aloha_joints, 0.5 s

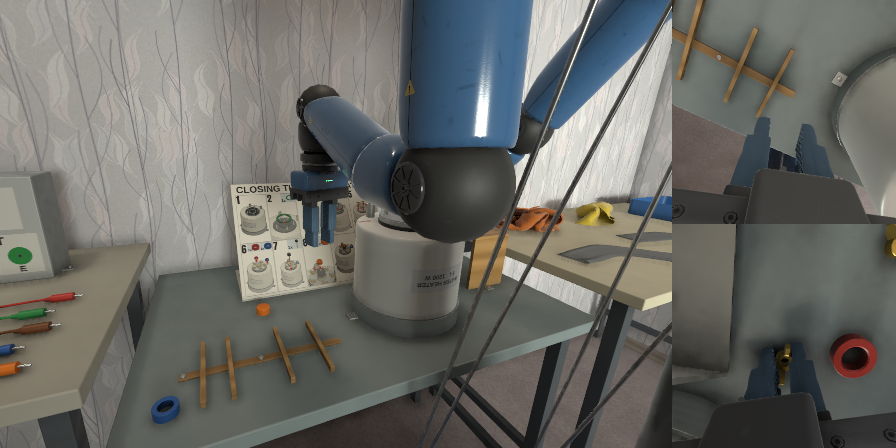R joints -11 29 34 1 -55 -9, 569 -118 16, 12 4 -99, 33 -94 0, 14. L joints 2 -12 124 0 -112 16, 348 223 214, 0 0 -100, 31 -95 0, 26. Torso joints 774. Base. Camera -169 406 394, 89 -37 -27, -38 -93 2
[0.030, -0.214, 2.159, 0.003, -1.946, 0.284, 0.28, -0.189, 0.499, 0.590, 0.020, -0.963, -0.159, 0.15, 0.774, 0.000, 0.000, 0.000]

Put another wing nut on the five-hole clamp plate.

[0.030, -0.219, 2.150, 0.003, -1.932, 0.284, 0.28, -0.190, 0.522, 0.528, 0.020, -0.925, -0.160, 0.08, 0.787, 0.000, 0.000, 0.000]
